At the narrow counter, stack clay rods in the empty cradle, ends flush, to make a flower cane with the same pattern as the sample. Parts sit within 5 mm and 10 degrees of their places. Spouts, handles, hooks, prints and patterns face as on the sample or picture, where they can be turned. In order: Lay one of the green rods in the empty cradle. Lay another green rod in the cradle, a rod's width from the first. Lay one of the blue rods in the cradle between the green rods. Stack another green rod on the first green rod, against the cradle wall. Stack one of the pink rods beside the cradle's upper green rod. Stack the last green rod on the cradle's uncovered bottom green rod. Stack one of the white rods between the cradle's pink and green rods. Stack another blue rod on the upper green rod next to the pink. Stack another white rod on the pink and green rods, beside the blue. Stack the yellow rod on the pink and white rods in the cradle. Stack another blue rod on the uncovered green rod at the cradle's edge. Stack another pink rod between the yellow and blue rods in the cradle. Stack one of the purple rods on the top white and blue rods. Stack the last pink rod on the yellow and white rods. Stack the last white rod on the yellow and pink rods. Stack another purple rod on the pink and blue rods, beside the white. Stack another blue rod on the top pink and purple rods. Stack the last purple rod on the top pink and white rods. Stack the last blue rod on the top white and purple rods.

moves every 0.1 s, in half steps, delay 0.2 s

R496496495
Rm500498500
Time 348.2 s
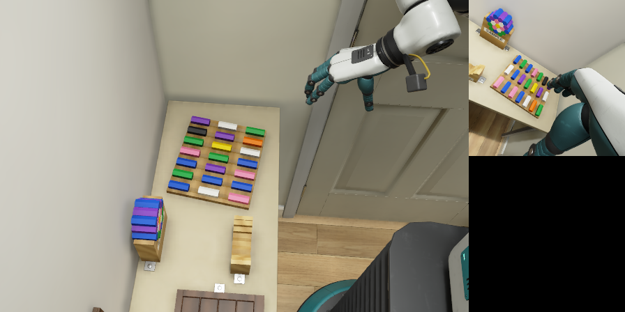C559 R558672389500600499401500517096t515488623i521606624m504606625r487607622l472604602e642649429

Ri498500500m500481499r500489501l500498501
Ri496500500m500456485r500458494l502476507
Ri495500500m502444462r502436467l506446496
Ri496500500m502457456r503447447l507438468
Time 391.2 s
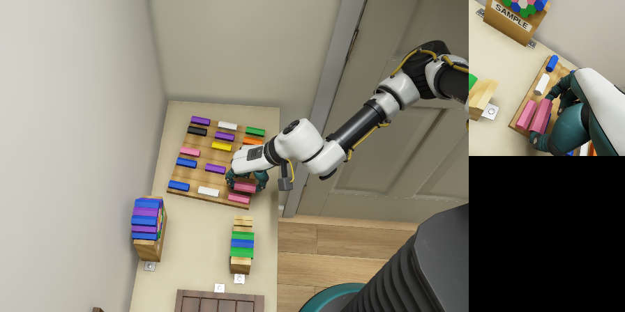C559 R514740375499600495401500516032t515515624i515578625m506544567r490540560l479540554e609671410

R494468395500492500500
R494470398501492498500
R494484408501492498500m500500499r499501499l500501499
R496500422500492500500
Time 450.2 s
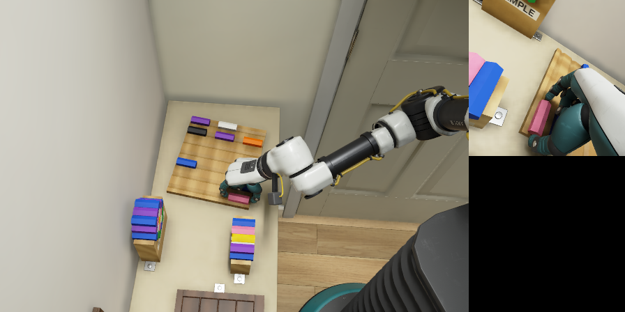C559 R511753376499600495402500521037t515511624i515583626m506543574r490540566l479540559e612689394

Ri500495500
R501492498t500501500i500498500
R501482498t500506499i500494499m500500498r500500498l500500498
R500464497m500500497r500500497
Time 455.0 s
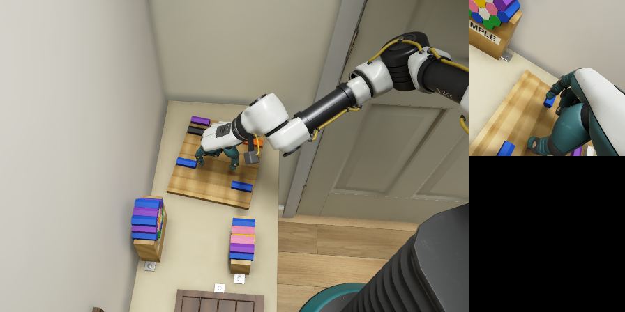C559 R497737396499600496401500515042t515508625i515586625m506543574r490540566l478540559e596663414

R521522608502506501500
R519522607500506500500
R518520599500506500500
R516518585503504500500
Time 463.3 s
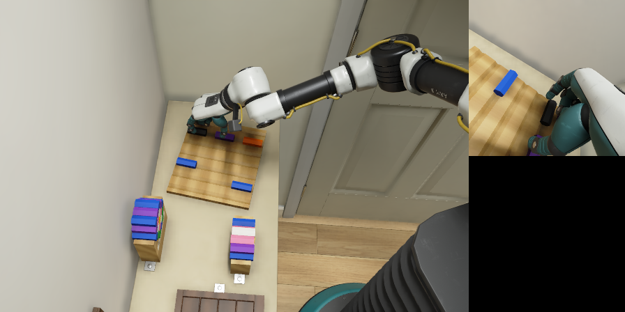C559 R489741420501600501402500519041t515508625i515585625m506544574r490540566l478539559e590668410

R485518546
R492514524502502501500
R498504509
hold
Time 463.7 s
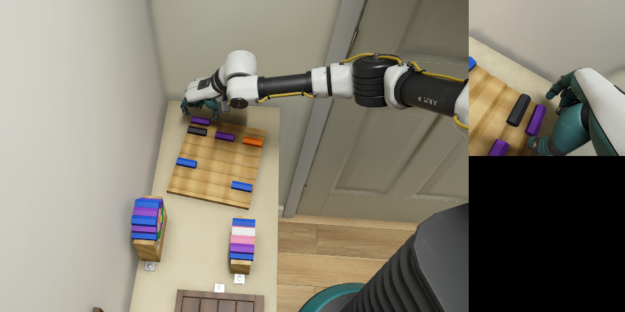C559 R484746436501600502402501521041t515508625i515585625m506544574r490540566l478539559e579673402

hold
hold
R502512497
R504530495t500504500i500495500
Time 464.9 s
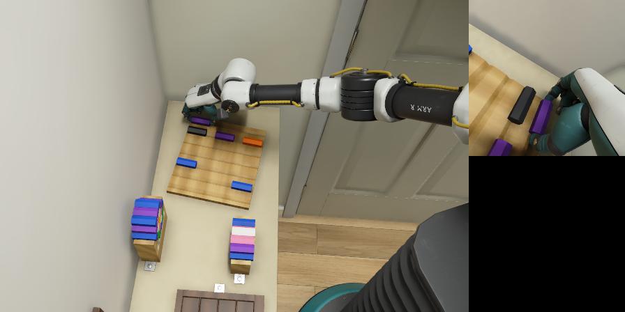C559 R483754437500600502402500521033t515512625i515578625m506544574r490540566l478539559e574676396

R509454482503498500500t501508499i501493499m500500497
R516446462i500493499m500500497r500500497
R525450434500496500500m500500497r500500497l500500498
R532462411497496500500m500500497l500500498
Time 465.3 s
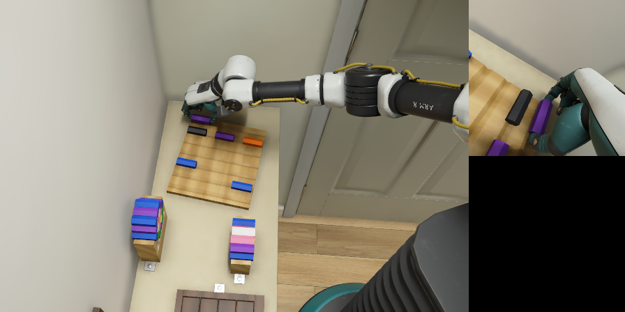C559 R484750436501600503402500521032t515513624i516577625m506544571r490540563l479539557e578675400

R537472395497494500500m500500497r500500497l500501498
R537474395498494499500
R535476396498494499500t500507500m500500497r500501498l500501498
R534476398
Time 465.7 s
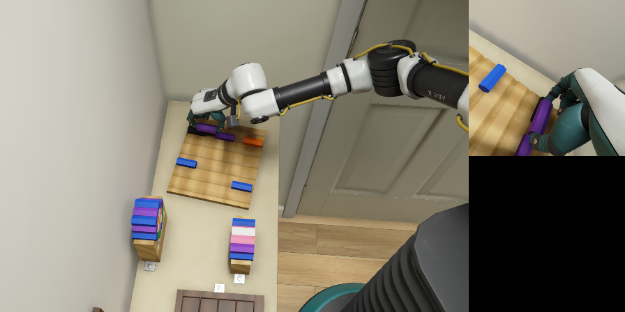C559 R489742421500600503402500518032t515513624i515577625m506544568r490540560l479540555e590668410

R535476396500496500500
R535476396500494500500m500501499r499501499l500501499
R535476396498494499500
R534476398498494499500
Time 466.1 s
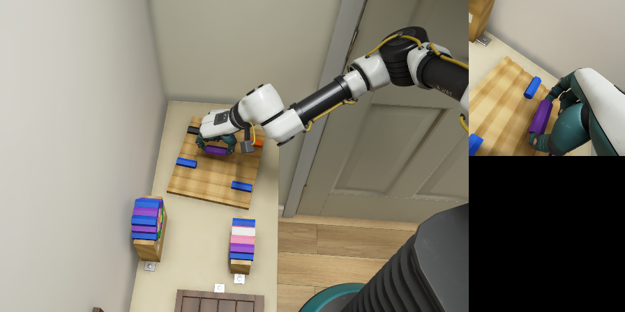C559 R496737400500600503401500515032t515513625i515577625m506544565r490541558l478541553e596665413

R533476400
R532476397500494500500
R532478397500494500500
R533478400500494500500
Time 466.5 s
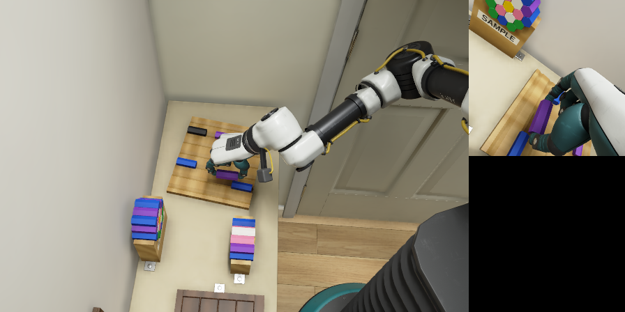C559 R504732377500600503401500511033t515513625i515577625m506545564r490542558l478542552e603678405

R531480406
R527482418500496500500
R520492437
R512500457
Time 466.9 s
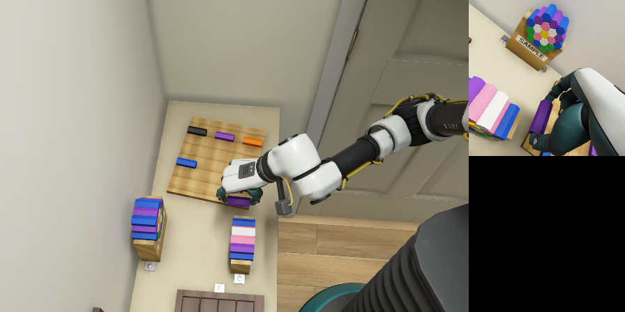C559 R510729360500600503400499508033t515513625i515577625m506545564r490542558l478542552e607693389

R505502476500498497500
Rt499508499r500501499
hold
hold
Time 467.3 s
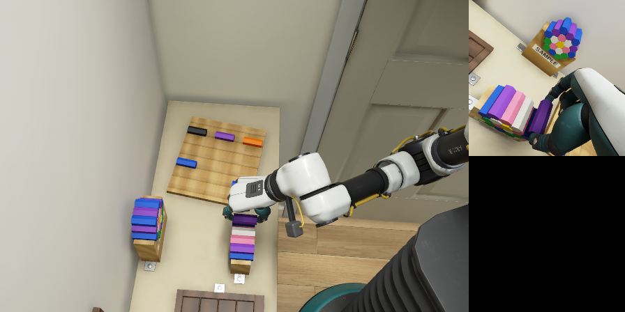C559 R513728350500600503400500506033t515513625i515577625m506545564r490542558l478542552e610702373

hold
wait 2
R500500497
hold
R498500499
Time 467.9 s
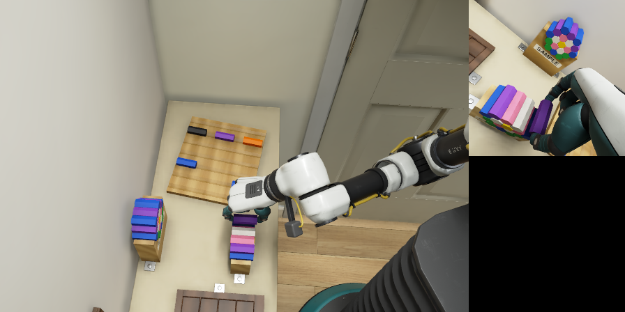C559 R513728350501600503400501506032t514513624i515577625m506545564r490542557l478542552e610701373

hold
hold
hold
R500516497
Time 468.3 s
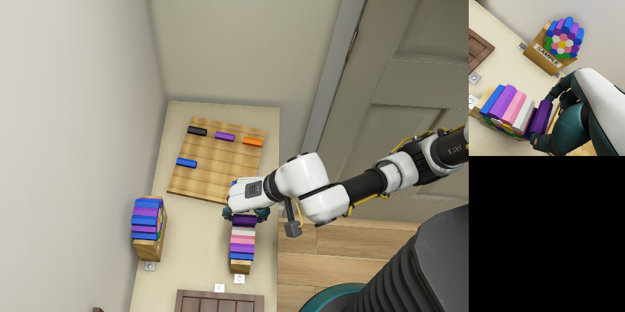C559 R513729350501600503400501506032t514513624i515577625m506545564r490542557l478542552e610701373

R500532497502502501500
R501534498
R500522497t501505500i501494500
R500512497t500502500i500498500
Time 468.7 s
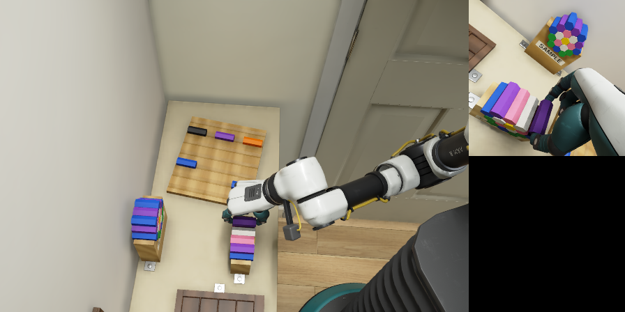C559 R513733350500600503400500506032t514514624i515577625m506545564r490542557l478542552e611702372

Rt500499500i500501500
Rt500497500i500503500
Rt500495500i500505500
Rt500494500i500507500m500499504r500500503l500499502
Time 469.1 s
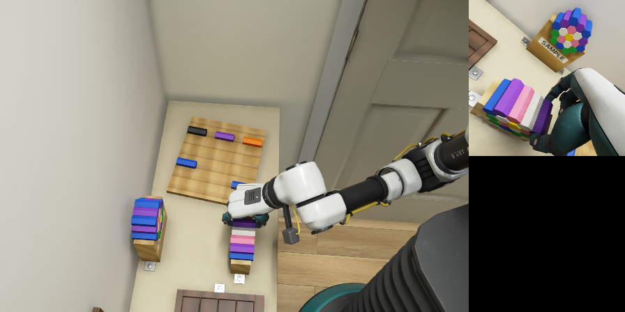C559 R513736350500600503400500507035t514512624i515579625m506545564r490542557l478542552e612703370

Rt501497500i500505500m500500506r500500504l501497503
Rm500500506r500499503l500499503
R498496499t501501500m500500506r500497504
R498486499m500499504r500498504l500500502
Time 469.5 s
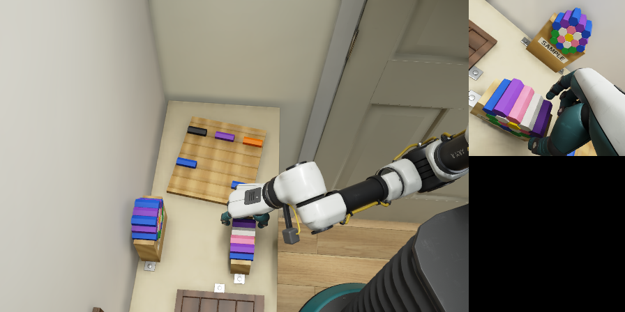C559 R513736350500600503400500507042t514507624i515585625m506544569r490542560l478540554e612703370

R500472500m500499503r500499505
R500458513497502500500r500500502
R500458533497504500500r500500502l501500502
R500490563496508499500
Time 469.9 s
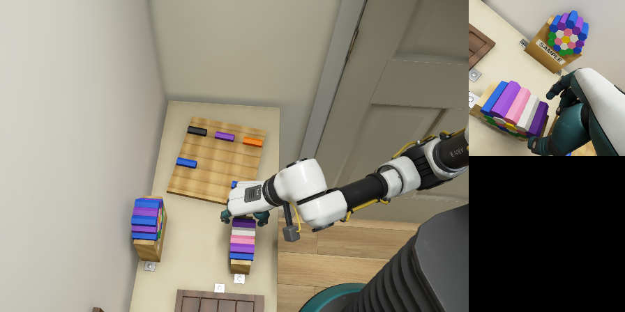C559 R513732351500600503400500507041t515508624i515585625m506543574r490540565l478539557e611702371

R501530586494510501500
R501554596494512501500l500500502
R501558596494512501500
R501552586494510501500
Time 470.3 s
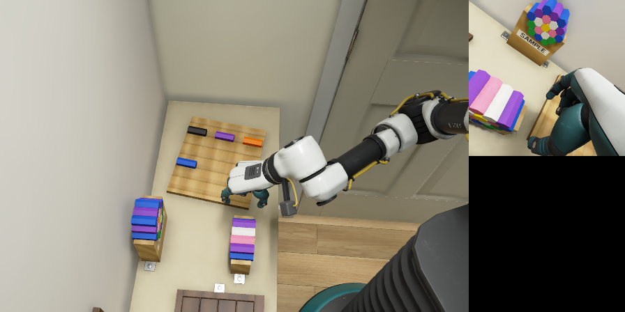C559 R513733365500600500401500512041t515508624i515585625m506543574r490540566l479539558e610690393

R500546573494510501500
R499538554496508502500
R499530534
R501516516500502500500
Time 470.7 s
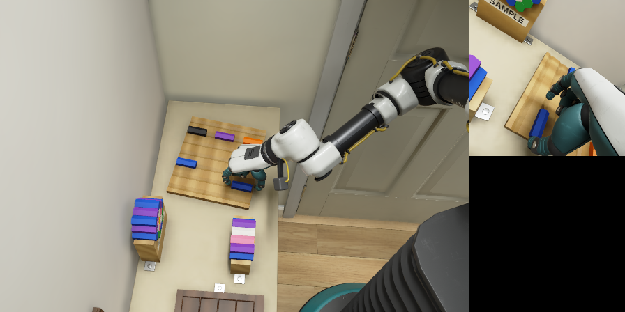C559 R513744382499600496402500520041t515508624i515585625m506543574r490540566l478539560e609674408

hold
R498498499
hold
hold
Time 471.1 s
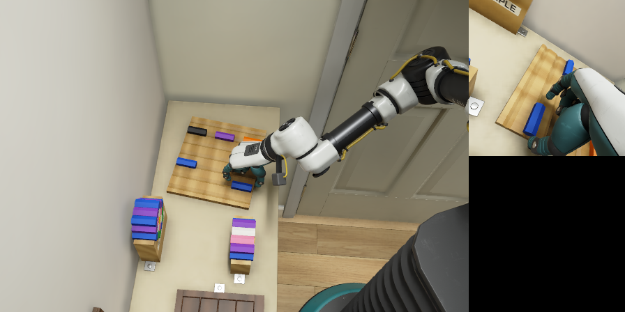C559 R513747385499600495402500521041t515508624i515585625m506543574r490540566l478539560e610674408

hold
R498514499
R498530499t500504500i500495500
R500532497
R500524497t500504500i500495500
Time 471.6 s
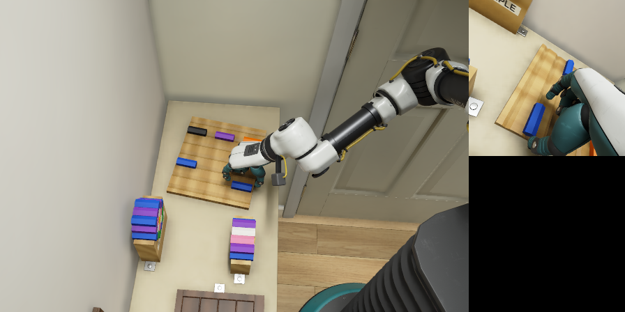C559 R513748385499600495402500521041t515508624i515585625m506543574r490540566l478539560e610675407

R500512497t500504500i500495500
R500504497i500495500
Rt500503500i500495500
Rt500502500i500498500
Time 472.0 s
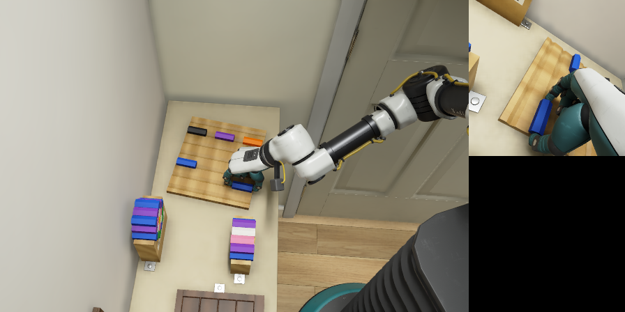C559 R513754385499600495402500521034t515512624i515580625m506543574r490540566l478539560e612681402

R500486497t501506499i501494499m500500498r500501498l501500498
R500470497m500500497r500500497
R498446489t501508499i501492499m500500497l501500497
R499430474500498500500t500508500m500500497r500500497
